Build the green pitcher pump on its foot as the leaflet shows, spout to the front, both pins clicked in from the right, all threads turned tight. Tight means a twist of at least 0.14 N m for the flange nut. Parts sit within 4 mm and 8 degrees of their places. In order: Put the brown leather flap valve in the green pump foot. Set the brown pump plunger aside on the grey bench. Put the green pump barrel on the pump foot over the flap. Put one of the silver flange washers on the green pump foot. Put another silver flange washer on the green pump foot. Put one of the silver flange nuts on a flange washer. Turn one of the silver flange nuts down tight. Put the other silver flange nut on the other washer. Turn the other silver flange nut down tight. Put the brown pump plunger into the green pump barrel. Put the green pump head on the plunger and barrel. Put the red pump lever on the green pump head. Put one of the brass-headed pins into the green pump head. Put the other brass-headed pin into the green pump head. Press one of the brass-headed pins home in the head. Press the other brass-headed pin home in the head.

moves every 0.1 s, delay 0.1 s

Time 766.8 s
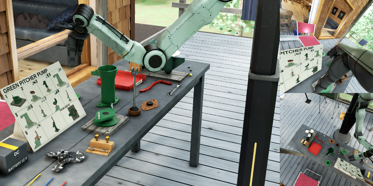C522 R430653722484599502485495599115t519487648i527625649m505626650r484626645e518646704

hold
Rm500498500
Ri497500500m500477498r500488501
Ri495500500m501448482r500451492
Ri493500499m502436455r502430465
Rm502454450r503441438
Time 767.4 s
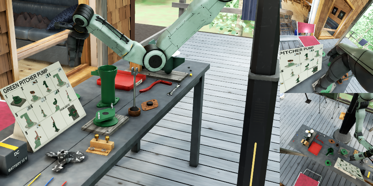C522 R430653722484599502485495599098t519487648i523624649m506585640r483591643e518646704

Rm502480465r504473445
Rm501496486
Rm500498492r500500491
Rm500500494
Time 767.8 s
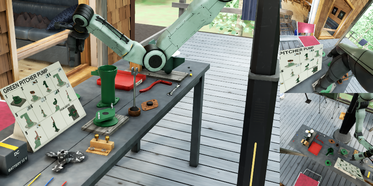C522 R430653722484599502485495599080t520487647i520621650m508553594r487549581e518646704

B503500500
B512500500
B523500500
B534500500
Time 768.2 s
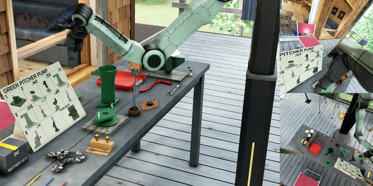C522 R427652722484599502485495599080t520487647i520621650m508553590r487549580e516646705

B542500500
B549500500
B553500500
B555500501
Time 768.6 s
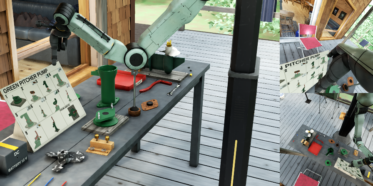C522 R407653728484599502485495599080t520487647i520621650m508553590r487549580e498646709

B554500501
B551500500
B546500500
B538500500
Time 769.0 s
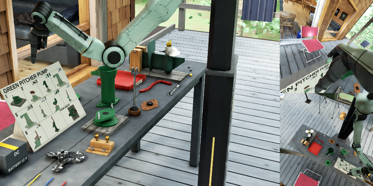C522 R384653734485599502485496599080t520487647i520621650m508553590r487549580e475646716

B527500500
B516500500
hold
B500500497
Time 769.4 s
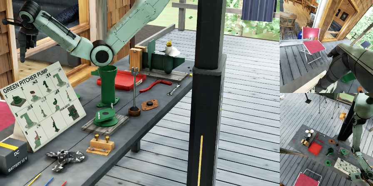C522 R374653736485599502485496599080t520487647i520621650m508553590r487549580e463646719

B499500493
B500500488
B500500484
B500500480
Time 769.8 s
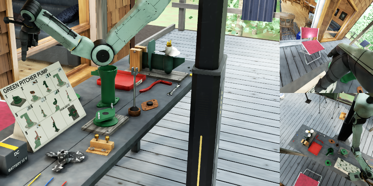C522 R375653741484599503487495599080t520487647i520621650m508553590r487549580e462646721

R500500501 B500500476
B500500472
R501499501 B500500468
B500500464
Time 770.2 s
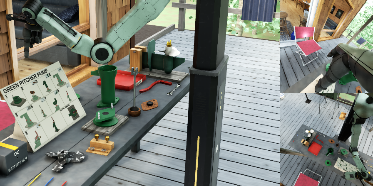C522 R376653755485599504495495600080t520487647i520621650m508553590r487549580e462646727

B500500460
B500500457
B500500454
B500500451
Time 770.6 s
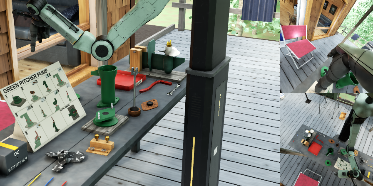C522 R381653777485599506508495600080t520487647i520621650m508553590r487549580e463646738

B500500448
B500500445
B500500442
R501500501 B500500440
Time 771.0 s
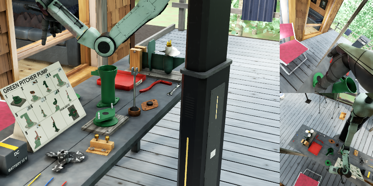C522 R392653805486599508524495597080t520487647i520621650m508553590r487549580e466646752

B500500438
B500500436
B500500434
B500500433
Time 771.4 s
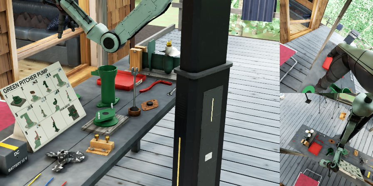C522 R410653835488599510543495590080t520487647i520621650m508553590r487549580e472646769

B500500432
B500500431
B500500431
B500500431
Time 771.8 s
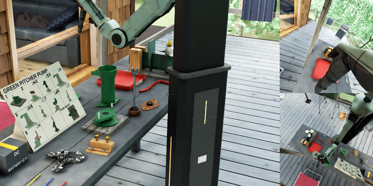C522 R437653862491599513561496579080t520487647i520621650m508553590r487549580e483646784

B500500430
B500500430
B500500431
B500500432
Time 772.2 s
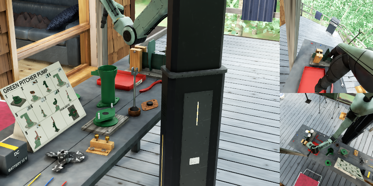C522 R469653884494599514577496564080t520487647i520621650m508553590r487549580e497646798

B500500433
B500500434
B500500436
B500500437
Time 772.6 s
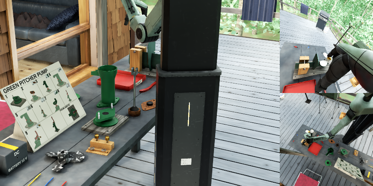C522 R503653898497599515588496547080t520487647i520621650m508553590r487549580e513646808

B500500440
B500500442
B500500445
B500500447
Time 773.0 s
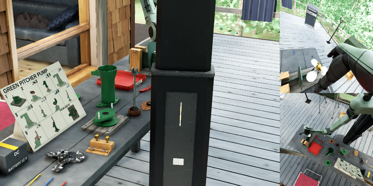C522 R535653904500599516595496530080t520487647i520621650m508553590r487549580e529646814

B500500450
B500500453
R499500500 B500500456
B500500460
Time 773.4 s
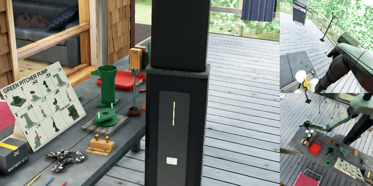C522 R563653904502599516599496515080t520487647i520621650m508553590r487549580e543646816

B500500463
B500500467
B500500471
B500500475
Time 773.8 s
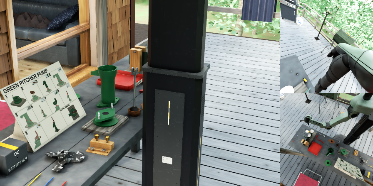C522 R584653902504599515600496503080t520487647i520621650m508553590r487549580e555646817

B500500479
R499500500 B500500484
R498500500 B500500488
B500500492
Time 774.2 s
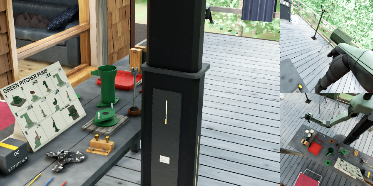C522 R592653900505599515600496498080t520487647i520621650m508553590r487549580e559646816

B500500496
hold
hold
R489504494501498499500t500501500i499500500
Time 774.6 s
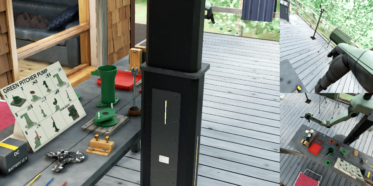C522 R594653899505599515600495497080t520487647i520621650m508553590r487549580e560646816

R476509487502495498500t500504501i500497500
R468513479503493497500t500507501i500494500
R465514473504492497500t500509501i500491500
R465516468504490497500t500510500i500490500
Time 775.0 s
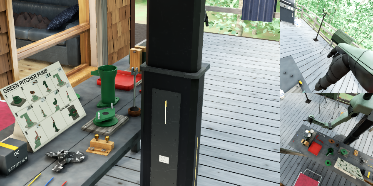C522 R583657893507598519600492505072t520493649i520615650m508553590r487549580e556653808

R467517465505489498500t500510500i500490500
R469516463505489498500t500511500i500490500
R470516461505489498500t500511500i500490500
R472516459504488499500t500511500i500489500
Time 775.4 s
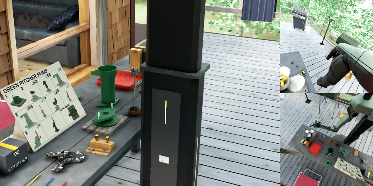C522 R569664877507596529597487520052t520506649i520602650m508553590r487549580e552666787

R475516458504488500500t500511500i500495500
R478515458505488501500t500510500i500496500
R480515458504488501500t500502500i500495500
R482515459504488501500t500498500i500499500
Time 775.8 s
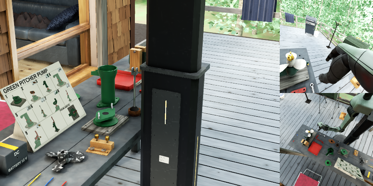C522 R558671858501593537592484537035t520519649i520594650m508553590r487549580e555674761

R483515459504487502500t499500500i500498500
R485515460503488503500t500506499i500494499
R487515461503488503500t501518498i502482497m500500497r500500497
R488515462502488504500t500501500i500501500m500499500r499500500
